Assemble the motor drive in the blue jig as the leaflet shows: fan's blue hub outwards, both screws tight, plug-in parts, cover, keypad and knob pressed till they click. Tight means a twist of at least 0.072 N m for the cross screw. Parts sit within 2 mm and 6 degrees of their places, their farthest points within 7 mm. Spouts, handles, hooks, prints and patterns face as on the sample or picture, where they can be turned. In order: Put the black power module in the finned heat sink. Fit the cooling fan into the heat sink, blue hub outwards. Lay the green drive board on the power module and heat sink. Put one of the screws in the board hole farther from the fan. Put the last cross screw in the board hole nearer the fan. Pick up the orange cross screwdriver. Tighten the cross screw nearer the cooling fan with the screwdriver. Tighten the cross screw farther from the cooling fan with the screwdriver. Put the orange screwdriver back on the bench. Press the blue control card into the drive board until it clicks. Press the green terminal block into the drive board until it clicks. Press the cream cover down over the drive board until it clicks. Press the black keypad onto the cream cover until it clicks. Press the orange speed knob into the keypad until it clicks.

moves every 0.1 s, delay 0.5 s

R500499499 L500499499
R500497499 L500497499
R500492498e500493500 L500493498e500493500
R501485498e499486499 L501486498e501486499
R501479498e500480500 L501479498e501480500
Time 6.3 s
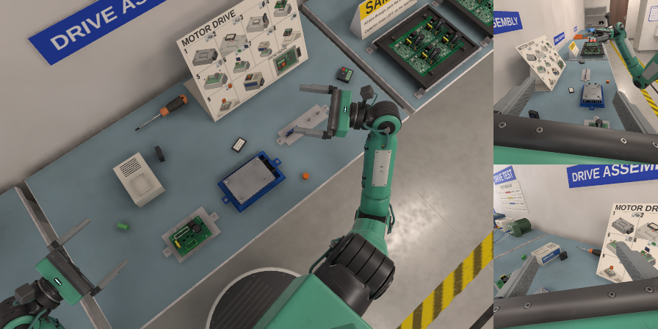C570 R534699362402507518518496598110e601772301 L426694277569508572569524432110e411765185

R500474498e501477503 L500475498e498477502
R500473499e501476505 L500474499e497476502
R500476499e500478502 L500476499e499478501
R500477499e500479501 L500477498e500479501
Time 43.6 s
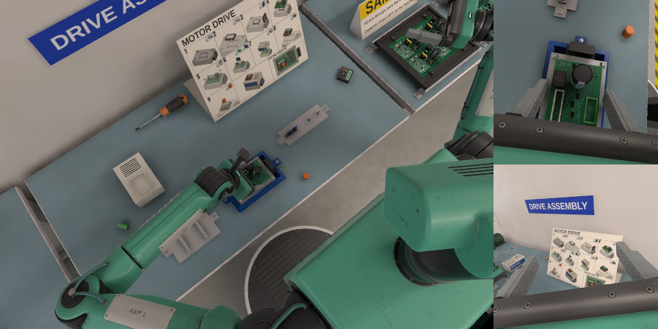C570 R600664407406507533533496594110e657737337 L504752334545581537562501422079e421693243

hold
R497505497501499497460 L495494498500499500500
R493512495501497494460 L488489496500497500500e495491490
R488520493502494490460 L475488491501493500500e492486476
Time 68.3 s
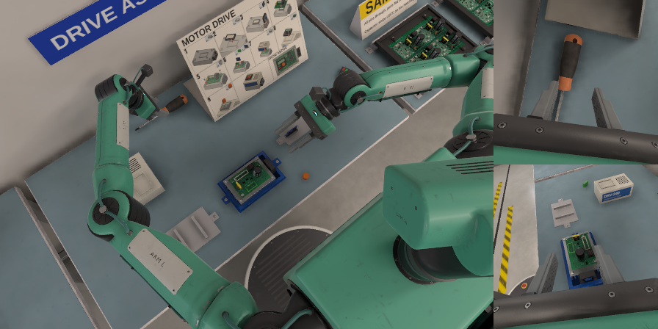C570 R527716346423549458452500587052e661690383 L431752392534590527561500421048e441683290

hold
hold
hold
L500498498
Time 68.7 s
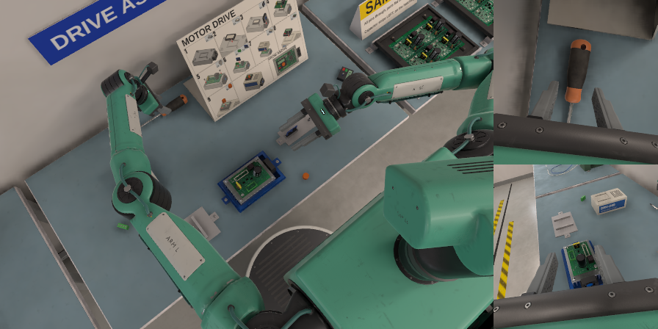C570 R528714346420543459454500589052e664688382 L431756394533591526559501419048e446684295

R499499497
R498500496
hold
hold
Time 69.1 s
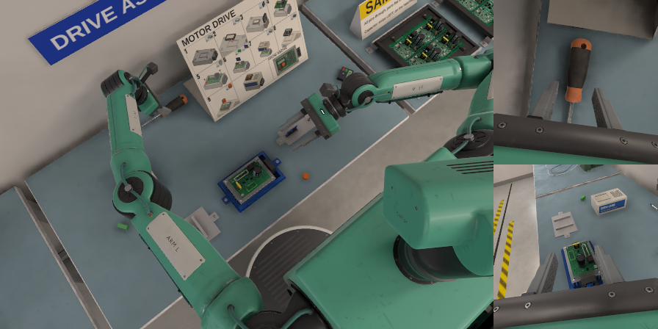C570 R528714346420543459454500589052e664688382 L431756394533591525559501419048e447685296

R500499498
hold
L501500497
L500504497
L500509497
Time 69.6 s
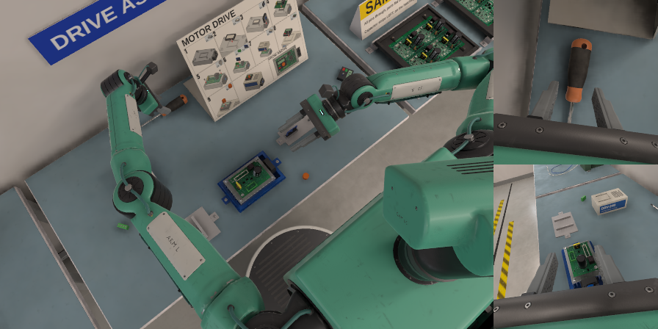C570 R527714346420543458454500589052e663689382 L431756395533591526559501419048e447684296

L501514498
L501517498
L500514497
L501510497
hold
L501500497
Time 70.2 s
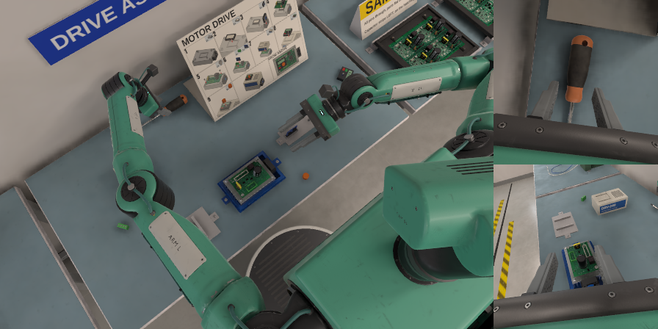C570 R527714346420543459454500589052e663689382 L431760394533591525559501419048e449686297

hold
hold
hold
hold
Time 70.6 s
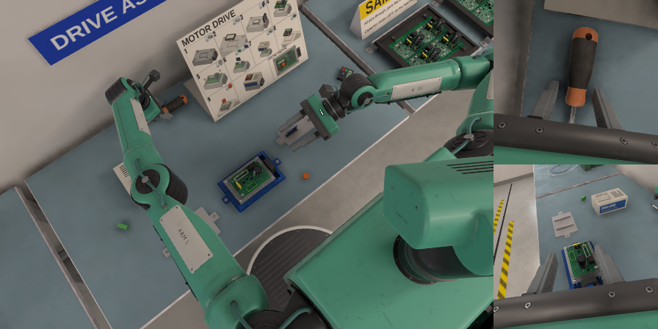C570 R527714346420543459454500589052e663689382 L431765394534591525559501419048e455688301

L501498497500500500462
hold
hold
hold
hold
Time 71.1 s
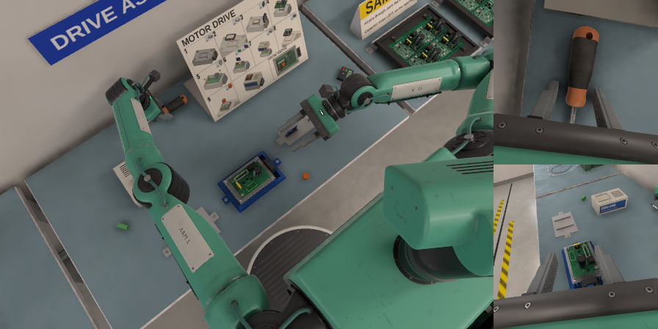C570 R527714346420543458454500589052e663689382 L431765394533591525559501419048e455688302

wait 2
L501490496
L502481494
L505476488501500500500
L510476481
